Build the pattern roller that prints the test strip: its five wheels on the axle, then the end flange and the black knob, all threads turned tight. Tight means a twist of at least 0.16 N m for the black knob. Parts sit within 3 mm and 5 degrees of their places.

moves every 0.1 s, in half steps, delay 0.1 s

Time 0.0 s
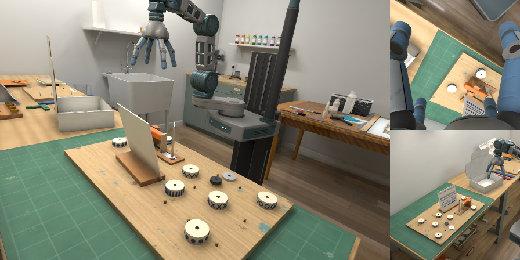C521 R458521496500600500554500416160t500407658i593500658m500593658r407500658e510476542

hold
B501500505
B502500518
R500500498 B504500536
B506500551
R501500496 B508500561
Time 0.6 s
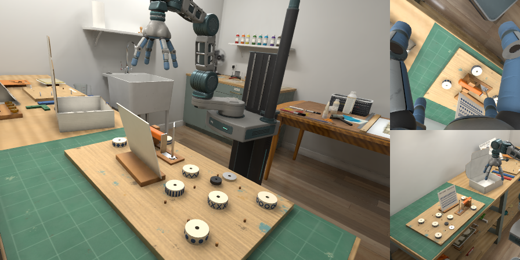C521 R462521488500600500559500420160t500407658i593500658m500593658r407500658e510476539

B509500566
B509500565
B508500560
B506500550
R500500502 B504500535
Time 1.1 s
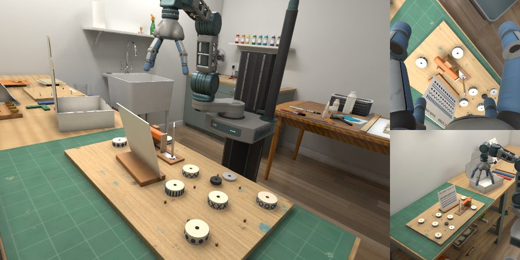C521 R478521461500600500577500436160t500407658i593500658m500593658r407500658e512476522

B502500517
R498500502 B505500502
R496500503 B516500494
B531500489
B544499485
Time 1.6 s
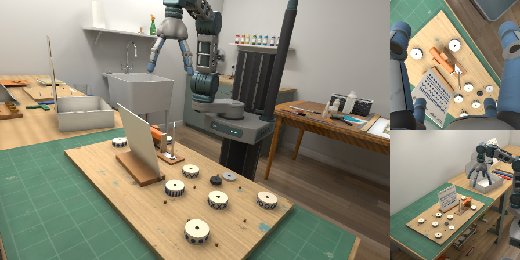C521 R478521454500600500579500439160t500407658i593500658m500593658r407500658e512476516

B552499482
B556499483
B556499484
B552499484
B542500487
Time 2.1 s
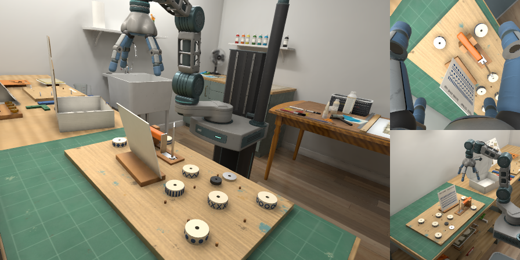C521 R453521437500600500575500434160t500407658i593500658m500593658r407500658e492476498

B529500491
B514500495
hold
hold
hold
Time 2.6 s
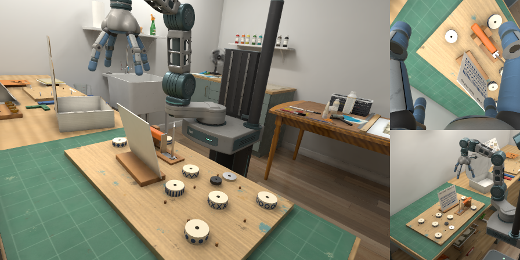C521 R444521432500600500573500432160t500407658i593500658m500593658r407500658e482476489

hold
hold
hold
hold
R500502500t500502500i498500500m500498500r502500500
R500504500t500512500i488500500m500488500r512500500
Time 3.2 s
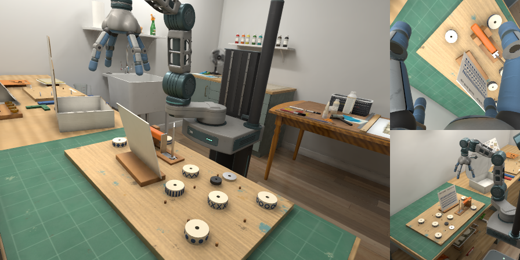C521 R444521432500600500573500432160t500407658i593500658m500593658r407500658e482476490

R500508500
R498510500500498500500t500511500i489500500m500489500r511500500
R498516500t500511499i490500499m500490499r510500499
R498520500500498500500t500511500i489500500m500489500r511500500
R498524502t500511500i489500500m500489500r511500500
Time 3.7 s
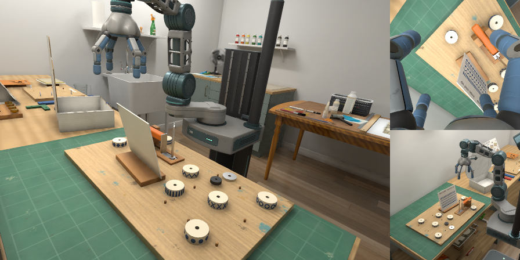C521 R444524432500600500574500433135t500424658i578500658m500578658r422500658e482476490

R498526502500498500500t500512500i489500500m500489500r511500500
R498532500500496500500t500511500i489500500m500489500r511500500
R498536498t500511500i489500500m500489500r511500500
R498540500500496500500t500512500i489500500m500489500r511500500
R498542502500496500500t500512500i489500500m500489500r511500500
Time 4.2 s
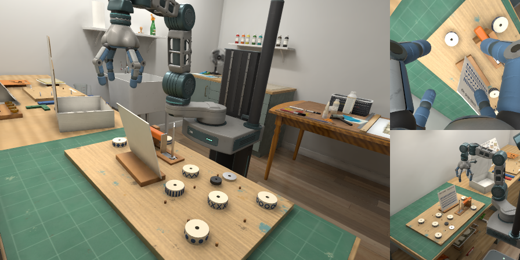C521 R443532432500600500576500434102t500441658i562500658m500562658r438500658e482476491

R496544503500496500500t500512500i488500500m500488500r512500500
R496546501500496500500t500512500i488500500m500488500r512500500
R496548501500496500500t500505500i488500500m500488500r512500500
R496548501500496500500t500505500i494500500m500494500r506500500
R496548501498496500500i494500500m500494500r506500500
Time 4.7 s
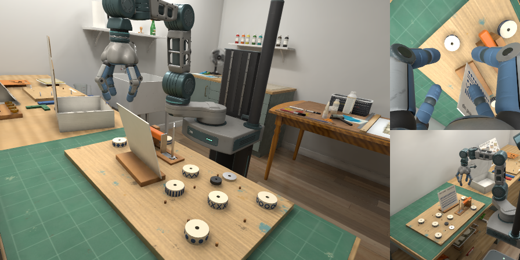C521 R442545432500600501578500438070t500456658i546500658m500546658r454500658e481476492

R496546501498496500500t500506498i494500498m500494498r506500498
R496546503500496500500t500501499i498500499m500498499r502500499
R498548502500496500500t500499500i499500500m500499500r501500500
R498548500500496500500t500498501
R496546501500496502500
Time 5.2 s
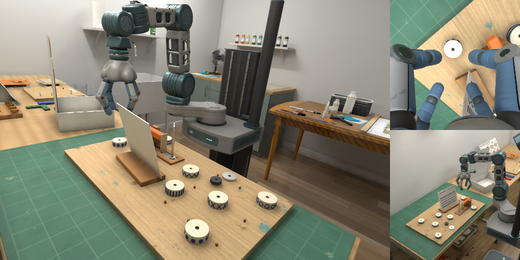C521 R441557432501600500580500440063t500459657i541500657m500541657r459500657e480476491

R496546501500496502500
R496544503500496500500
R496540503498496500500
R496538503
R498534500500498500500
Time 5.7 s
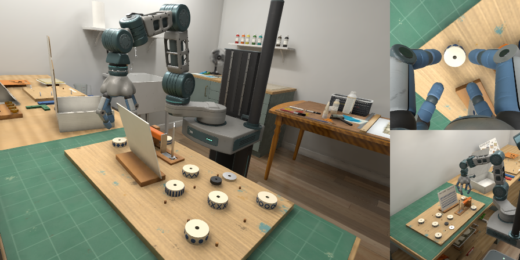C521 R440569433500600500582500443064t500459657i541500658m500541658r459500658e477477489

R500530500500498500500
R500524500500498500500
R500520500
R498516500
R498514500
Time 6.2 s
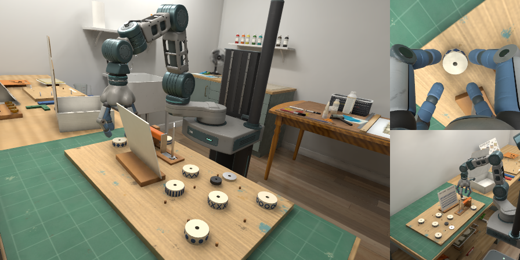C521 R440576433500600500583500445064t500459657i541500658m500541658r459500658e476478486

R500510500
hold
hold
R500500500
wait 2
R500508500t500505500i495500500m500495500r505500500
R500518502
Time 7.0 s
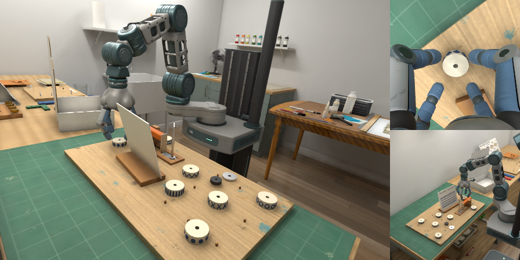C521 R440578433500600500583500445064t500459657i541500658m500541658r459500658e475478485

R500526502t500505500i495500500m500494500r506500500
R500528500t500505500i495500500m500495500r506500500
R502522500t500505500i495500500m500495500r505500500
R502514500t500505500i495500500m500495500r505500500
Rt500505500i495500500m500495500r505500500
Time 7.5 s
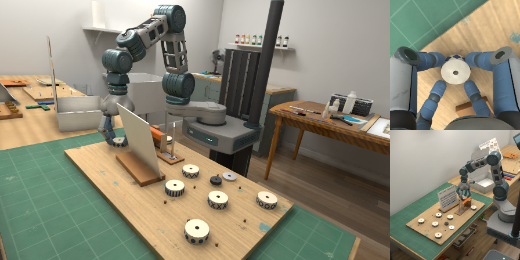C521 R440584433500600500583500444049t500466657i535500658m500534658r466500658e473479483

Rt500504498i493500497m500492497r508500497
Rt500513494i479500491m500478491r521500491
Rt500522489i466500482m500466482r534500482
Rt500524488i464500480m500463479r536500479
Rt500523489r536500480
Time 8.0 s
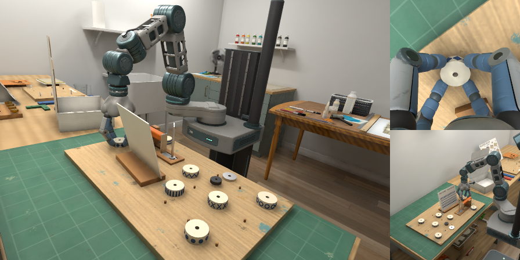C521 R440584433500600500583500445043t500469656i531500657m500532657r469500657e473479483

Rm500464480
hold
hold
R500490500
R502476500
R510456499500506500500
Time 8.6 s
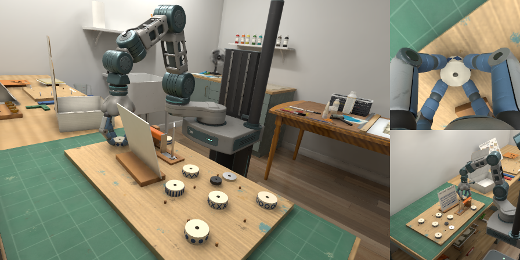C521 R440583433500600500583500445042t500470656i531500657m500531657r470500657e473479483

R524438495500514500500
R543422490500526500500
R559412486500536500500
R574414480500542500500
R583424474502546498500
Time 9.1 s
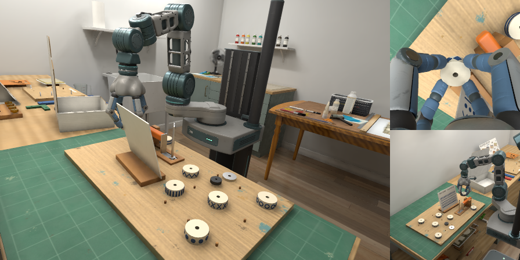C521 R450565430499600499570500428042t500470656i531500657m500531657r470500657e481476490

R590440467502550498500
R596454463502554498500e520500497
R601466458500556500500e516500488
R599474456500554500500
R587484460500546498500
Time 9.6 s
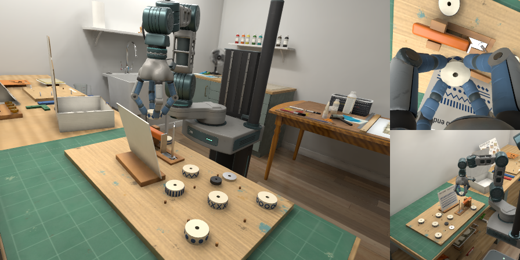C521 R475551421499600500529500404042t500470656i531500657m500531657r470500657e489475492

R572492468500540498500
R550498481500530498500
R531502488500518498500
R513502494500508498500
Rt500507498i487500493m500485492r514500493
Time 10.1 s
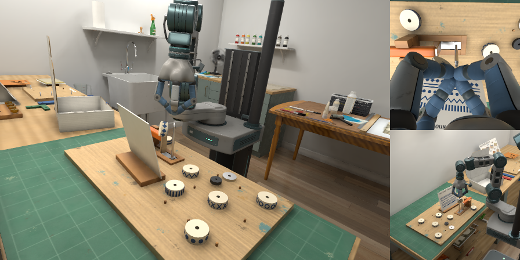C521 R489550415500600500502500400004t500487648i509500647m500510648r491500647e492475487

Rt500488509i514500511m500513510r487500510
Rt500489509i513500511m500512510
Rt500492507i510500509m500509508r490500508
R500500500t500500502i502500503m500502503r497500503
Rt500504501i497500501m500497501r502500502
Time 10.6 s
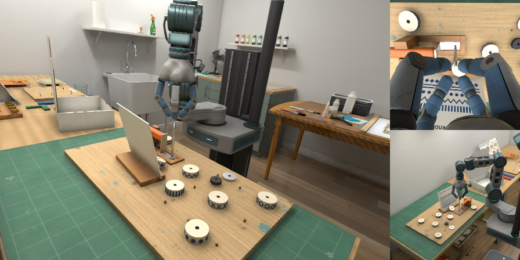C521 R489550415500600500501500400024t500478657i520500657m500520657r480500657e492475486

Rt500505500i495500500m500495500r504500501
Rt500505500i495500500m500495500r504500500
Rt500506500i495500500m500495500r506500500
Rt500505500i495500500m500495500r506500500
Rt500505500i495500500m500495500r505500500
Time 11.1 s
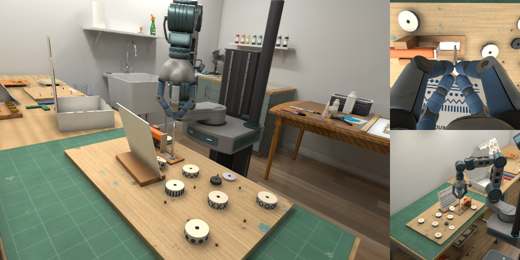C521 R489550415500600500501500400010t500485658i514500658m500514658r486500658e492475486

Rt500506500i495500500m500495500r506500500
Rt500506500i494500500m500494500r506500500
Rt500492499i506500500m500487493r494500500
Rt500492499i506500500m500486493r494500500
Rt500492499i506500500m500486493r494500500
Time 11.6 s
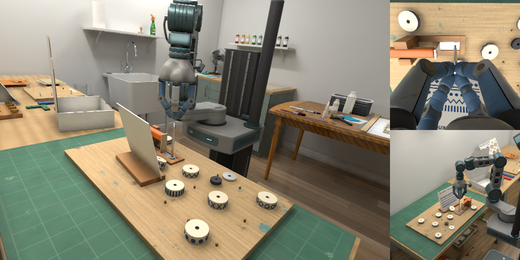C521 R489550415500600500501500400004t500486658i514500659m500509658r486500659e492475486

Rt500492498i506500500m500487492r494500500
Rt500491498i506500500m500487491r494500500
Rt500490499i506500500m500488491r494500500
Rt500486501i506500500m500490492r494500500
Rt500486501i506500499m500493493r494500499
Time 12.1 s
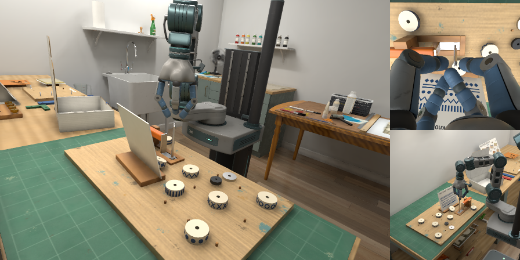C521 R489550415500600500501500400000t500472656i523500659m500489645r477500659e492475486

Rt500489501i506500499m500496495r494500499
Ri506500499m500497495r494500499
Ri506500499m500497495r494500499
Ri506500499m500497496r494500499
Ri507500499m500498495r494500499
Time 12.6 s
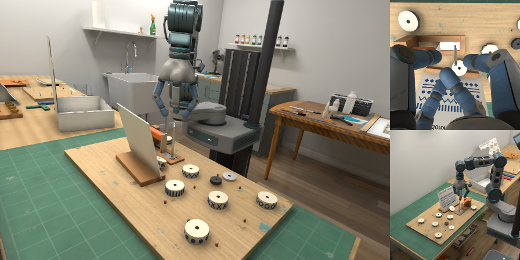C521 R489550415500600500501500400004t500459658i531500658m500483637r469500658e492475486

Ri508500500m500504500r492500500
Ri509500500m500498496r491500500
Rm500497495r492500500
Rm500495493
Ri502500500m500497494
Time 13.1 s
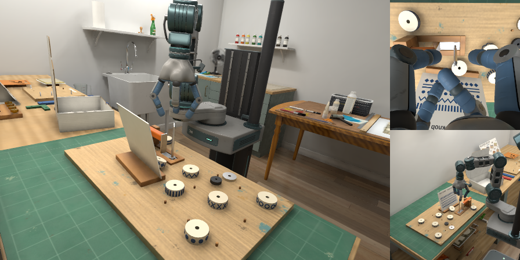C521 R489550415500600500501500400002t500459658i542500657m500480632r458500658e492475486

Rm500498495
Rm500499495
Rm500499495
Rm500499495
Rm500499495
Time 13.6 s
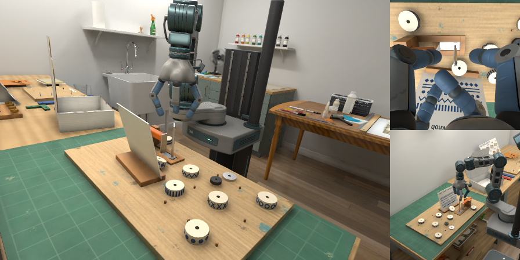C521 R489550415500600500501500400000t500459658i543500657m500477624r457500658e492475486

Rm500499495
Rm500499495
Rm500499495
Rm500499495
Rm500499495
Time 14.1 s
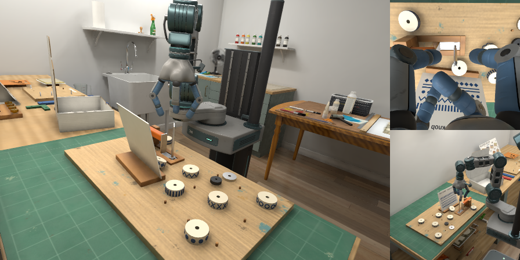C521 R489550415500600500501500400000t500459658i543500657m500476617r457500658e492475486

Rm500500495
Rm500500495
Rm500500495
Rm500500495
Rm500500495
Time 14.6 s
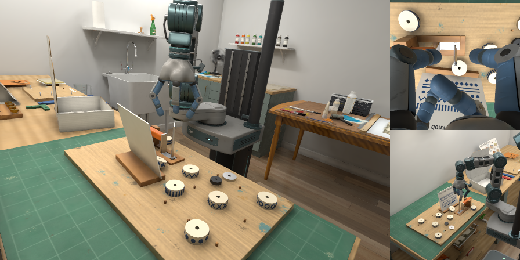C521 R489550415500600500501500400000t500459658i543500657m500476610r457500658e492475486

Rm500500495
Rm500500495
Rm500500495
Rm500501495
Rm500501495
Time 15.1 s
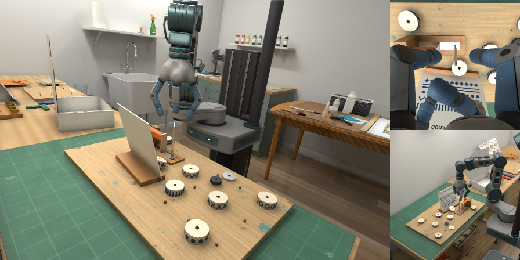C521 R489550415500600500501500400000t500459658i543500657m500476603r457500658e492475486

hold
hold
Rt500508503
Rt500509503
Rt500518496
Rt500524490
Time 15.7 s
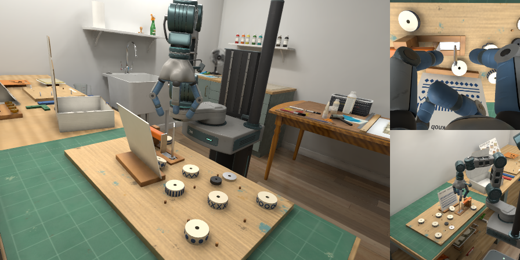C521 R489550415500600500501500400000t500464660i543500657m500477598r457500658e492475486

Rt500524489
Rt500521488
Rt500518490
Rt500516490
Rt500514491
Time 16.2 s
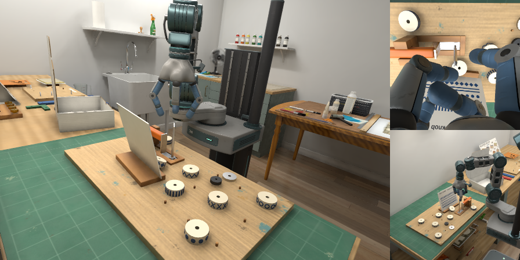C521 R489550415500600500501500400000t500497645i543500657m500477598r457500658e492475486

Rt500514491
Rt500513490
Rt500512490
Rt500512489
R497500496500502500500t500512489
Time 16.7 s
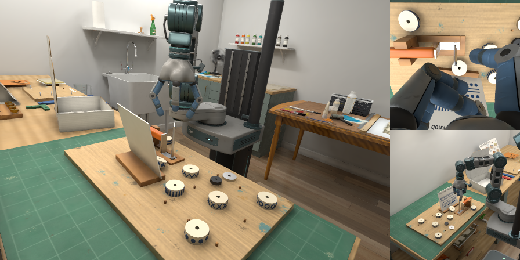C521 R489550415500600500501500400000t500515633i543500657m500478598r457500658e492475486

R496500488500506502500t500511489
R493500479501512504500t500510490
R492502473499518504500m500496500
R490506471497526506500m500496500
R490508471495534509500
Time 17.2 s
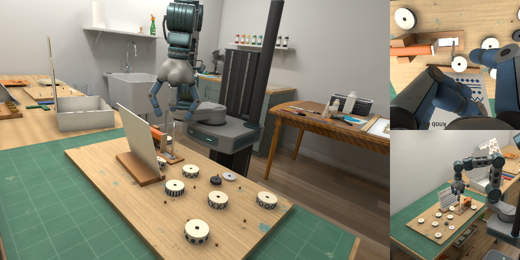C521 R488550411498600500493500400000t500520629i543500657m500481596r457500658e493475482

R492512471493542511500m500496500
R492516473491548511500
R491522475492552513500
R491526479490554514500m500496499
R494532483487552512500
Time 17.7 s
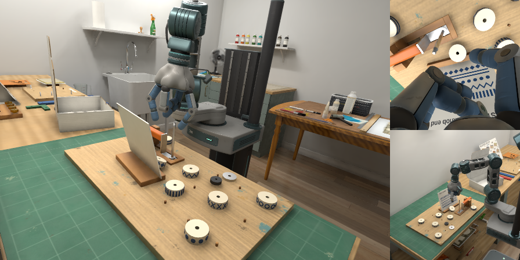C521 R485554403489599497456492410000t500521628i543500657m500482596r457500658e495475476

R494538489487544510500
R495542493491534507500
R495544495493524505500
R495542497496514503500
R498540498
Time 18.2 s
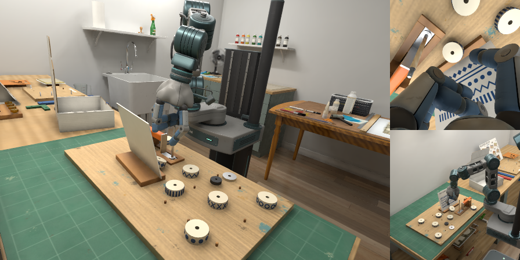C521 R483564400479598494428481433000t500522628i543500657m500482595r457500658e498476471

R498538500
R498534500
R498522502
hold
R500502500
